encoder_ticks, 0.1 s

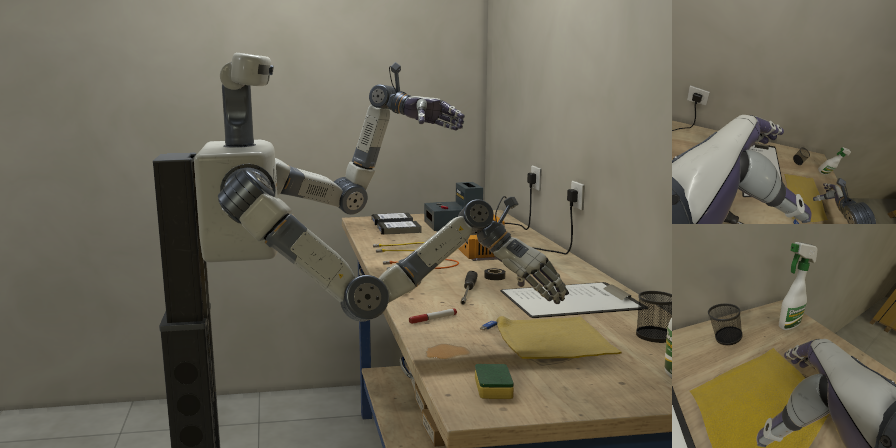R joints 45 15 -19 83 -5 -86 78, 731 -263 1027, 41 20 -89, 52 -86 4, 96, tips 15 -12 123, 21 106 124, 4 106 125, -13 107 122, -28 104 102. L joints 64 26 -1 100 64 -90 67, 601 184 1382, 16 -91 -39, -99 -16 -3, 96, tips 15 12 123, 21 -106 124, 4 -106 125, -13 -107 122, -28 -104 102. Torso joints 760. Base. Camera 143 -1760 1543, 8 97 -22, 100 -9 -3
2556,2215,1832,2993,1989,1065,2939,96,15,-12,123,21,106,124,4,106,125,-13,107,122,-28,104,102,2771,2342,2033,3191,2782,1026,2814,96,15,12,123,21,-106,124,4,-106,125,-13,-107,122,-28,-104,102,760,0,0,2048

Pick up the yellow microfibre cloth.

2557,2208,1828,2990,1981,1066,2933,96,15,-12,123,21,106,124,4,106,125,-13,107,122,-28,104,102,2771,2341,2033,3191,2781,1026,2814,96,15,12,123,21,-106,124,4,-106,125,-13,-107,122,-28,-104,102,760,0,0,2048
